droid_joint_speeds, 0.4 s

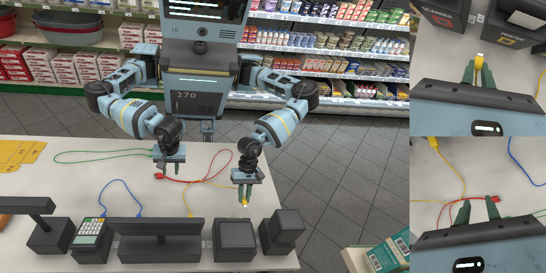R joints 118 24 -91 86 95 -90 61, 539 -97 1002, 0 1 -100, 2 -100 -1, 34. L joints 129 33 -124 99 69 -53 79, 609 191 930, 49 1 -87, 4 -100 1, 17. Torso joints 440. Base. Camera 1048 -44 1665, -73 9 -68, 3 100 9

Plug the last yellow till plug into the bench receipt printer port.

[0.00, 0.00, 0.00, 0.00, 0.00, 0.00, 0.00, 0.69, -0.14, -0.26, 0.07, -0.24, -0.01, -0.03, 0.05, 1.00, 0.000, 0.000, 0.000, 0.000]
